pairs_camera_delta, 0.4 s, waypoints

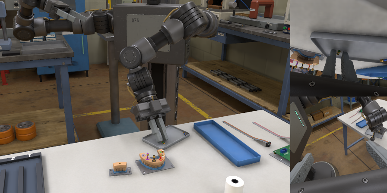R -272 -316 1179, 89 46 -2, -15 26 -95, 110. L 53 131 922, 33 90 -29, 88 -18 44, 12. Camera 480, 0 -93 -37

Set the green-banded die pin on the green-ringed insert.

R: position x=+0 y=+0 z=+0 | L: position x=+0 y=+1 z=+0 rotation rx=+0.3 ry=+0.0 rz=+0.0 grip=-8
